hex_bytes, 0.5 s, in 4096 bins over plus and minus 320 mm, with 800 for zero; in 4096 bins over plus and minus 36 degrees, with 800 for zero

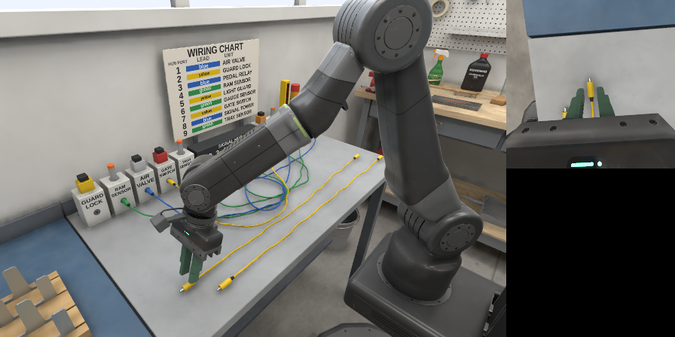R -130 514 424, -20 96 -21, -74 0 68, 21. Base. Camera 556, 1 51 86, 100 -1 0

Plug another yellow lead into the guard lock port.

7CE7FF89E800800800CE3800800800
